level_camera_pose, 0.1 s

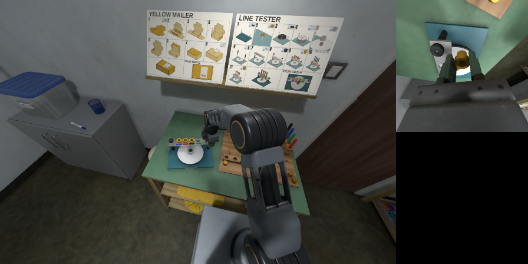R 68 627 483, 0 100 -1, 31 -1 -95, 29. Base. Camera 774, 0 74 67, 100 0 0
R517657371500600499531499405029 B500500500

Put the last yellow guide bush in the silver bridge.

R506655378499600499533499406018
